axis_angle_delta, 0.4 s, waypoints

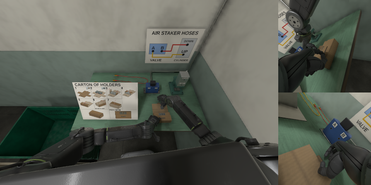R 507 -234 14, 2 1 -100, 96 28 3, 8, tips 15 25 90, 15 54 92, 5 37 62, -8 34 55, -18 33 50. L 329 -147 39, 8 -7 -99, -72 68 -10, 0, tips 28 -66 79, 24 -93 102, 4 -34 54, -8 -32 49, -18 -32 46. Base. Camera 123 -10 740, 57 -7 -82, -12 -99 0

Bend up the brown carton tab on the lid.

right position: 0.2 0.1 0.1; rotation: -0.16 0.27 -0.95 4.1; gripper: 0.9; thumb: 0.0 0.0 0.0; index: 0.0 0.0 0.0; middle: 0.0 0.0 0.0; ring: 0.0 0.0 0.0; little: 0.0 0.0 0.0
left position: 0.0 0.1 -0.4; rotation: 0.81 0.57 0.13 1.1; thumb: 0.0 0.0 0.0; index: 0.0 0.6 0.1; middle: 0.0 0.0 0.0; ring: 0.0 0.0 0.0; little: 0.0 0.0 0.0
base: 0.0 0.0 0.0
